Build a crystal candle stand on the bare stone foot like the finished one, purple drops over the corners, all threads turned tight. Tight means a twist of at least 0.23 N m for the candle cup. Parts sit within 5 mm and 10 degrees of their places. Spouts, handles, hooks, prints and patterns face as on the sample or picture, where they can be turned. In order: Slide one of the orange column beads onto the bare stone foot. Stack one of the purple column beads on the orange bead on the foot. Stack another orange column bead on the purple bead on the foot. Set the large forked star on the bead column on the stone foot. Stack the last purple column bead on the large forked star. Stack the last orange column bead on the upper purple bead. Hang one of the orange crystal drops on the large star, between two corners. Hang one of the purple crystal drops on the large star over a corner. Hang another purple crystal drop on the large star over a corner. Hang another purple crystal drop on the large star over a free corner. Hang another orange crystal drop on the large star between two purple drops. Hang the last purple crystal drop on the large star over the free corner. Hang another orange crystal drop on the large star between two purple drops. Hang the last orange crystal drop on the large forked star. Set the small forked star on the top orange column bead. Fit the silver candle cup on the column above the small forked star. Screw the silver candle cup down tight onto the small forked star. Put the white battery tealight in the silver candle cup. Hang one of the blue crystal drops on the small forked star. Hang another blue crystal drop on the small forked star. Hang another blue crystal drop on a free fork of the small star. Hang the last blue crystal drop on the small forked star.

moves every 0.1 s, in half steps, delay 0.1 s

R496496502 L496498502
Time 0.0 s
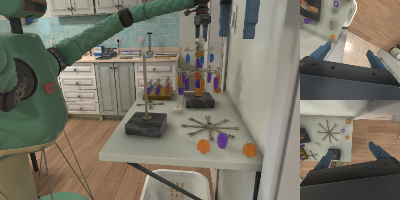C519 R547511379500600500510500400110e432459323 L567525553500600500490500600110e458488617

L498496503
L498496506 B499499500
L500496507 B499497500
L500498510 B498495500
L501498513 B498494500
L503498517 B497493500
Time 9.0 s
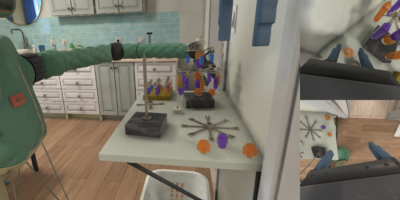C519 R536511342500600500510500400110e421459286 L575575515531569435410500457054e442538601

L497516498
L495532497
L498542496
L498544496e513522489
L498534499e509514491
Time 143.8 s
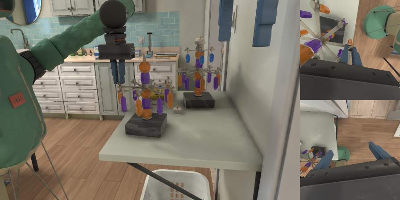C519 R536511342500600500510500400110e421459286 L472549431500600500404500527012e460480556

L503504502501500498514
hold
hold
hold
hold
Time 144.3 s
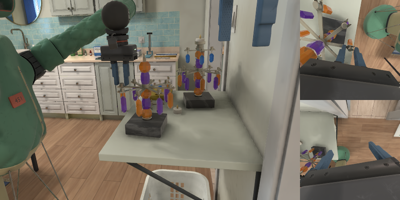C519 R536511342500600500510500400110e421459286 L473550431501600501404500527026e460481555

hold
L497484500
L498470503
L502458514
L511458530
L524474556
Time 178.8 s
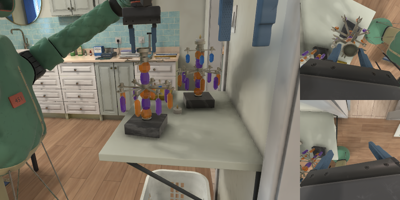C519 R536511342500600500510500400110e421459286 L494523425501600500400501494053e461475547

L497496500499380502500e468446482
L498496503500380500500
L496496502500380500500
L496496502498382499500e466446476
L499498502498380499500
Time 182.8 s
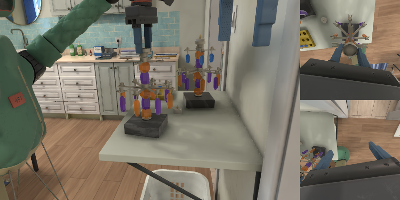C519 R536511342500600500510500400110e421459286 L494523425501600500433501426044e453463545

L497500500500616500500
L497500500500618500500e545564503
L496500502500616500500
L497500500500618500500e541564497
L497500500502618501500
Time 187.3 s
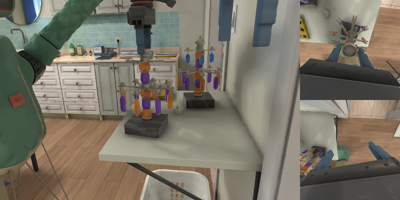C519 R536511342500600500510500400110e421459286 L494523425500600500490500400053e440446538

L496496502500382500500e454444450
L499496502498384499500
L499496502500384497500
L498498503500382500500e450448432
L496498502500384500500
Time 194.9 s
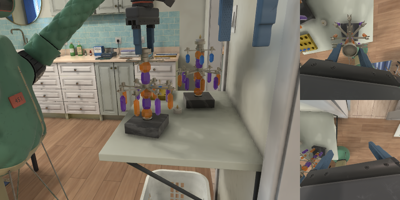C519 R536511342500600500510500400110e421459286 L495523425500600500462500407053e440446538

L496498502500384500500e456444449
L498498503500384500500
L499496502500384500500e451446438
L499496502500382500500
L497496500500382500500
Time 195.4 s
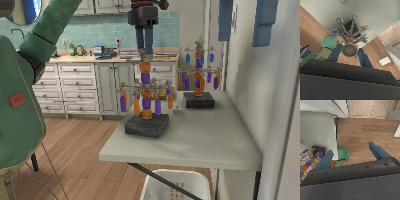C519 R536511342500600500510500400110e421459287 L495523425500600500560500420053e425430525

L496496502500382500500
L498496503500382500500e444456410
L498498503500388500500
L499496502500406497500e478484445
L498498503501430498497e509502487
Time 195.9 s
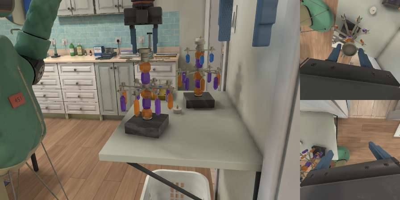C519 R536511342500600500510500400110e421459287 L495523425500600500599500510053e409420507

L498498506500464500496
hold
L497496500500498500497
hold
L497498500500500500497
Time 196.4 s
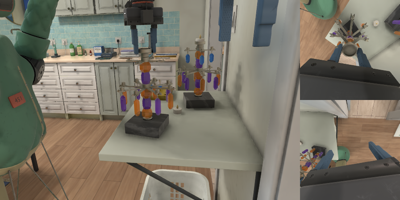C519 R536511342500600500510500400110e421458287 L495523426500600500594500533046e410420508

hold
L498498503
L498498503498504499500
L496498502500524500500e547526534
L496498502500552500500e574546565
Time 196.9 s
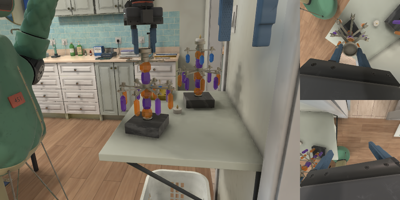C519 R536511342500600500510500400110e421458287 L495523425500600500595500532044e410420508

L500498503500584500500
L500498503500608500500
L499498502500620500500
L497498500500624500500
L497498500500624500500e577570550
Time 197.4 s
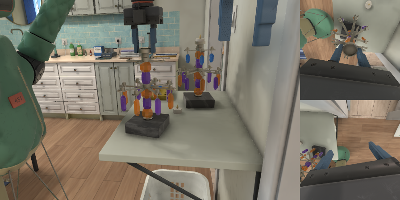C519 R536511342500600500510500400110e421459287 L495523425500600500586500449044e430436530

L497500500500622500500
L497500500498624499500
L499500502498624499500e567574533
L499500502500624500500
L497500500500622500500
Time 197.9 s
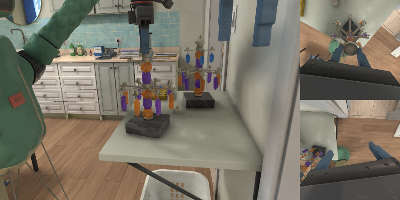C519 R536511342500600500510500400110e421459287 L495523426500600500494500400044e445452541

L496500499500624500500e559572518
L496498499498626499500
L496498499500622500500e552570510
L496500499500622500500
L496500499500618500500e542558503
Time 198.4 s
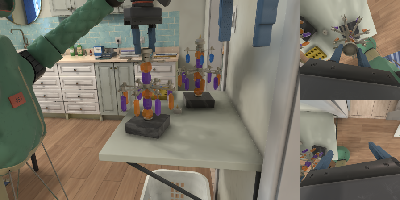C519 R536511342500600500510500400110e421459286 L495523426501600501409501459044e457469546

L494500501499608502500e530542499
L494498501502610501500
L494498501502616501500e537558497
L497498500500622500500
L499498502500624500500e538562495
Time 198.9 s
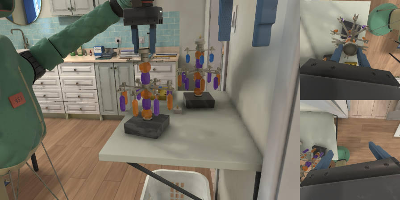C519 R536511342500600500510500400110e421459286 L495523425501600500412501547044e462477547

L498498503500624500500
L496498502502626501500e536562491
L496500502502626501500
L497500500500622500500e531558488
L497500500500608500500e519534491
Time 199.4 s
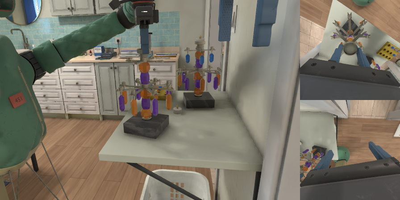C519 R536511342500600500510500400110e421459286 L495523425500600500512500599044e471494547

L496498502500584500500
L496498502501552498500e509514491
L496498502500524500500
L499498502500506500500
hold
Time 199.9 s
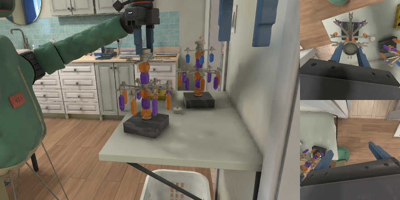C519 R536511342500600500510500400110e421459286 L495523425500600500561500580044e472496546

L498498503500500500490
hold
L498500503
L499502502501508498500
L499504502501520498500
L497504500501532498500
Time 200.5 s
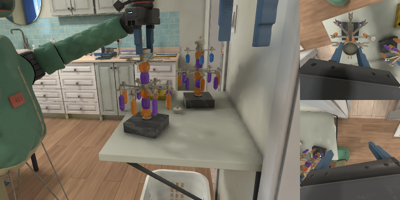C519 R536511342500600500510500400110e421459286 L495524425500600500564500577043e473497546

L497504500501538498500
L499504502501536498500
L498504503501528498500
L498504503501516498500
Le503504495
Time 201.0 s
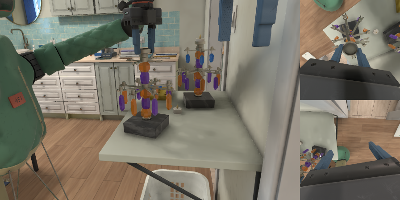C519 R536511342500600500510500400110e421459286 L494524425500600500582500557043e474501545

hold
hold
L498504503501504498500
L498504503501516498500
L498504503501528498500
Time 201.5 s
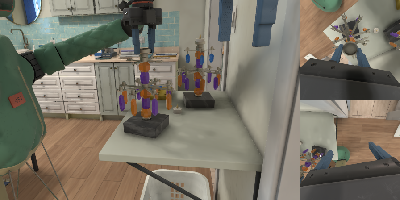C519 R536511342500600500510500400110e421459286 L494524425500600500584500554043e474501545

L499504502501530498500
L499504502501526498500
hold
hold
hold
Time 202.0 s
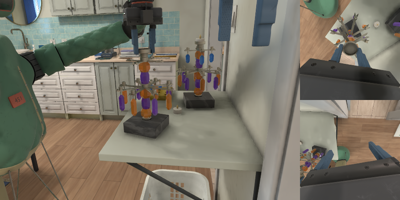C519 R536511342500600500510500400110e421459286 L494524425500600500593500536043e475503544

L498500503500500500510
L498498503500496500500
L497498505501478498500
L495498507498452499500e491482506
L495496507498420499500e485468507
L497494505500394500500e484462506
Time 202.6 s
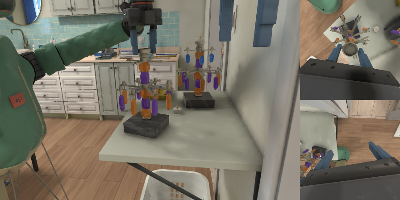C519 R536511342500600500510500400110e421459286 L494524426500600500577500564053e473499546

L496496502500382500500
L497496500498382499500e482458502
L499498502498382499500
L499496502498380499500e478454499
L496498502499380502500
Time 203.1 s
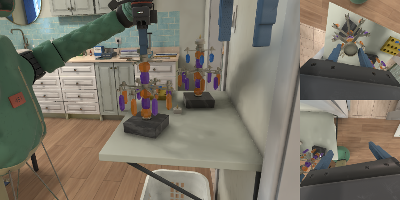C519 R536511342500600500510500400110e421459286 L494524426501600500494500600053e468489547

L496496502499380502500e476452495
L496496502498378499500
L499496502498382499500e473450493
L498496503498380499500
L498496503500382500500e472450485
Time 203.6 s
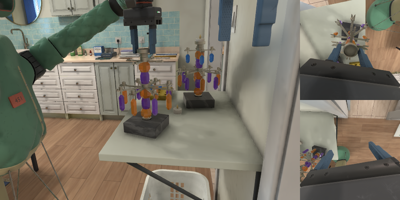C519 R536511342500600500510500400110e421459286 L494524426500600500410500543053e460475547

L496496502500380500500
L497498500498380499500e468446480
L497498500498380499500
L499496502498380499500e464442472
L498498503500380500500
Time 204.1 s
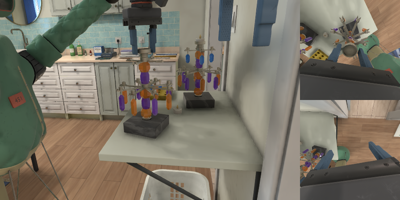C519 R536511342500600500510500400110e421459286 L494524426500600500425500434053e448456543

L496496502500384500500e461446465
L496496502500402500500
L499496502498428499497
L499498502498462499496
L498498503500486500500
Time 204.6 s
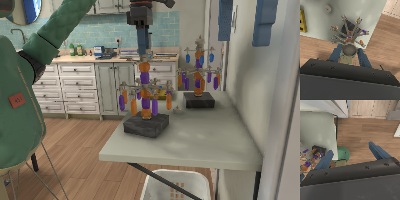C519 R536511342500600500510500400110e421459287 L494523426501600500489500401049e439446538

L498498503500498500497
hold
L497496500500502500497
hold
hold
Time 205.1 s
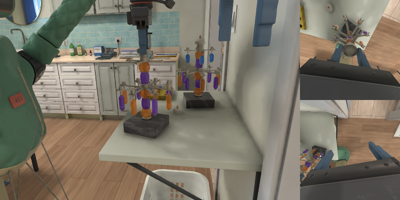C519 R536511342500600500510500400110e421459287 L494524426500600500490500400043e439445538

L496496502500504500500
L496496502500522500500e518514498
L496496502500548500496
L497496500500578500500
L499496502500602500500e555562520
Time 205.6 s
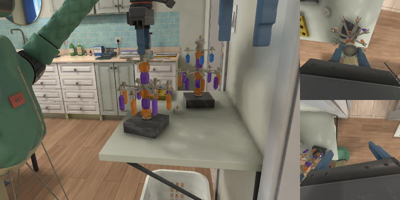C519 R536511342500600500510500400110e421459286 L494524426500600500460500408043e443450541

L499496502500614500509
L496498502498616499500e554568517
L496498502497616500500
L496498502499616502509e552568510
L497498500502616501509
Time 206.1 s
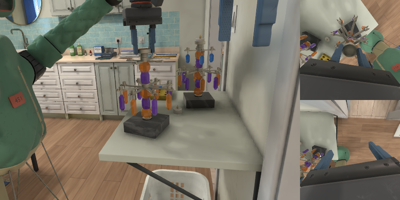C519 R536511342500600500510500400110e421459286 L494523426501600500403501476044e452462546

L497498500500616500509e546566501
L497500500500616500509
L498500503500614500500e540564499
L499500502500618500500
L499498502500618500500e538560495
